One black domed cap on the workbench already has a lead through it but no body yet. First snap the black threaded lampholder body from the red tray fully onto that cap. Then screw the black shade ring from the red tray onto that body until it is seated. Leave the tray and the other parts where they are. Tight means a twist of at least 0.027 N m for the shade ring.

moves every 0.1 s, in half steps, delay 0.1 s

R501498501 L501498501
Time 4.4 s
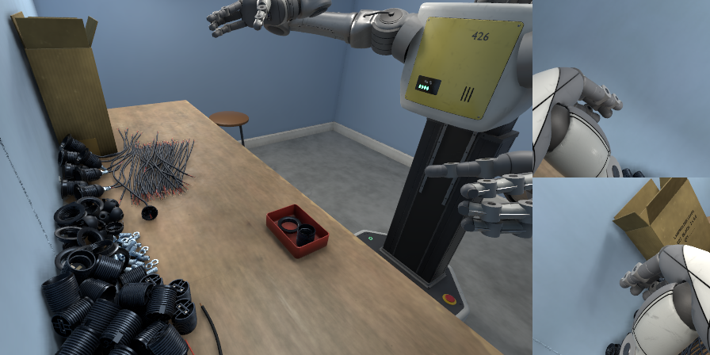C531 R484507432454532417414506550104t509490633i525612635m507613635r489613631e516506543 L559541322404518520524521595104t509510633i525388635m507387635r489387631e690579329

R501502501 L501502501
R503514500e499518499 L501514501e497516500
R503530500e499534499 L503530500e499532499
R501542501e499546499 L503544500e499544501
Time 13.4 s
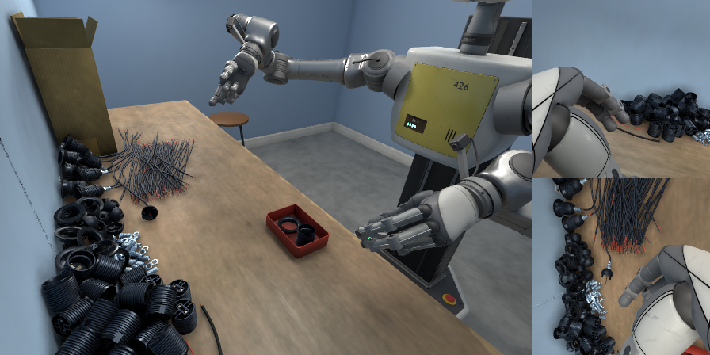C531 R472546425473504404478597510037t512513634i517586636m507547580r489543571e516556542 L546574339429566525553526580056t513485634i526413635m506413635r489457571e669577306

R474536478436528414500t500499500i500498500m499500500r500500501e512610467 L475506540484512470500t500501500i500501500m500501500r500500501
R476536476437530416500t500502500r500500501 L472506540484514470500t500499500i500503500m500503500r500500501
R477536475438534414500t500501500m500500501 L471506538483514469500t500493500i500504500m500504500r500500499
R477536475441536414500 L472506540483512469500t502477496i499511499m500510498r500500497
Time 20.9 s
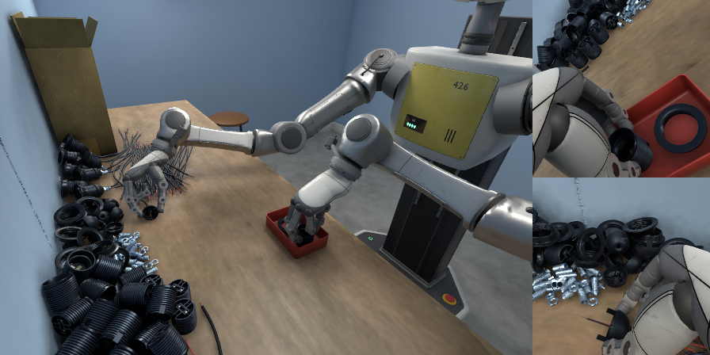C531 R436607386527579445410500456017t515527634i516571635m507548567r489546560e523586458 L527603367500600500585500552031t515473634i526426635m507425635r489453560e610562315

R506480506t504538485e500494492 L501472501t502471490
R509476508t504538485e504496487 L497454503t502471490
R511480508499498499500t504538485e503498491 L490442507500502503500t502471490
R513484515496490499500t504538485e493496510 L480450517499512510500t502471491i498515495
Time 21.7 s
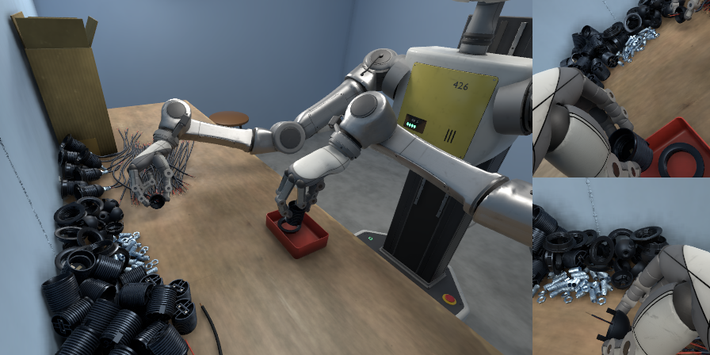C531 R440601391535575444416498446017t515527634i516571635m507548567r489546560e522587462 L519589372485599499591514539031t515473634i526427635m507426635r489453560e608558316

R524492524487478496500t504540484 L458492529499524527500t504459483i497521493m499520491
R524490524489478494500t504540484 L458492526499524527500t504460483
R524490524490478496500t504540484 L458492529497524528500t504460484
R524490524489480497500t504540484 L458494529497524528500t503460484e502532510
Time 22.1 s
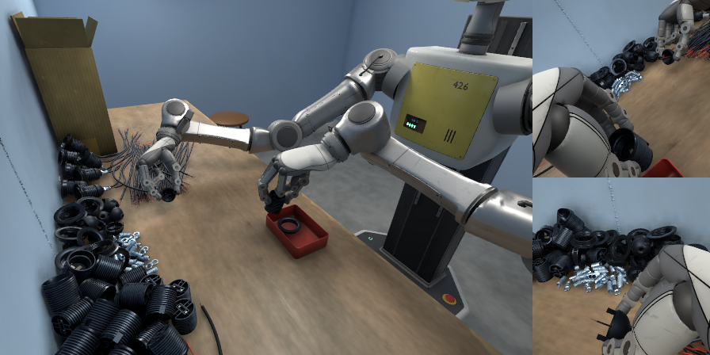C531 R446600396546569444426495433017t515527634i516571635m507548567r489546560e520587466 L509587378467594502592532522030t515473634i526427635m506426635r489453560e607563317

R524490524489480497500t504540484 L458494529499524527500t503460484e500526508
R523490522490478496500t504540484 L458494526499524527500t503460484
R524490521490478496500t503540484 L458494526499524527500t503460484
R524490521490480496500t503540484 L458492526499524527500t503460484
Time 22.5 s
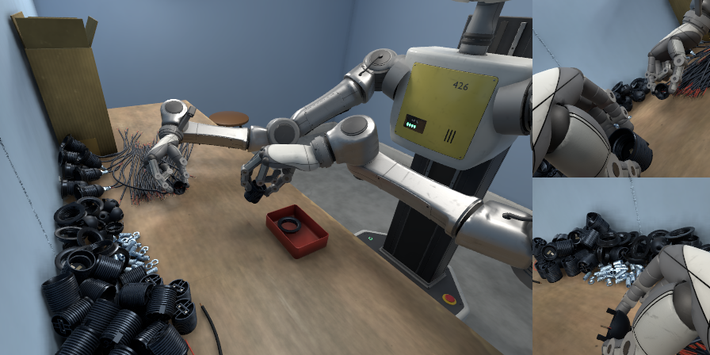C531 R450598401554564446435491424017t515527634i516571635m507548567r489546560e519586468 L500586384452588507588547507030t515473634i526427635m506426635r489453560e607567319

R524490524490480496500t503540484 L458494526499524527500t503460484
R526488522487478496500t503540484 L458494529499524527500t503460484
R523490520489480497500t503540484 L456494527499524527500t503460484
R514494511t503540484 L456494524497524528500t503460484
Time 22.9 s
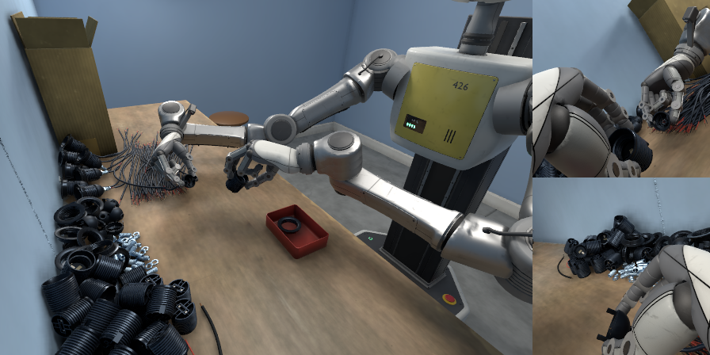C531 R456596406565557450449485415017t515527634i516571635m507548567r489546560e516584471 L488583392437576516576565489030t515473634i526427635m506426635r489453560e605577325

R507496504499496499500t503540484 L456494524497524528500t503460484
Rt503540484 L459498524499524527500t503460484
Rt503540484 L461504523499522524500t503460484m500520492
Rt503540484 L465510519500512514500t503460484
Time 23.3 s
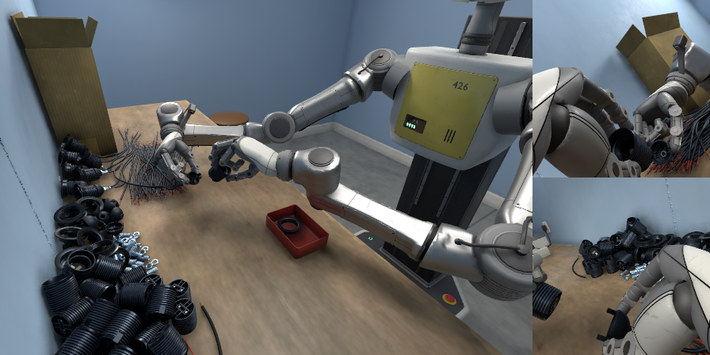C531 R457595407567556452452484414017t515527634i516571635m507548567r489546560e516583471 L479582397429565526561576477030t515473634i526427635m506426635r489453560e603585332

Rt503540484 L469514514t503460484
Rt503540484 L475514512t503460484
Rt503540484 L483512509t502467489i497517495m499516494
Rt503540484 L493506504t501471491i497515496m499514495
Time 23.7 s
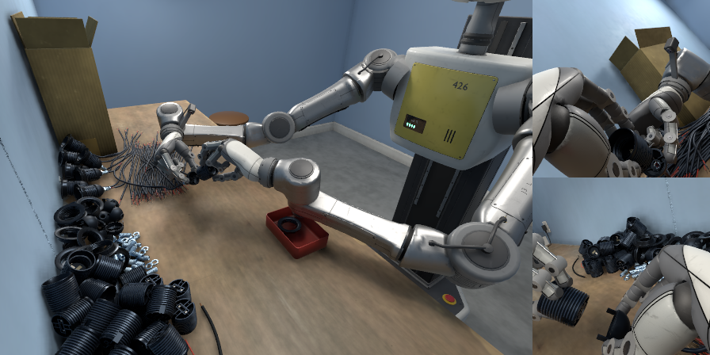C531 R457595407567556452452484414017t515527634i516571635m507548567r489546560e516583471 L471586401426561530555579474030t515473634i527427635m507426635r489453560e598591342

Rt502540484 Lt501471491
Rt502540484 Lt501471490
Rt502540484 Lt501470490
Rt502540483 Lt501471490
